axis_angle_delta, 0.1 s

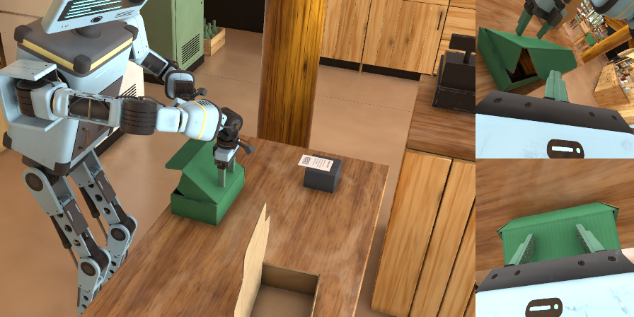R 559 -17 113, 0 0 -100, -1 -100 0, 80. L 379 92 190, 46 -83 -31, -64 -56 52, 0. Base. Camera 1059 -1475 1148, -26 81 -53, 95 32 4

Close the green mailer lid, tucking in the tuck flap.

right position: -0.1 -0.1 -0.2; rotation: -0.85 0.27 0.45 0.4; gripper: 8.0
left position: 0.2 -5.1 -0.4; rotation: 0.59 0.53 0.61 0.1
base: 0.0 0.0 0.0
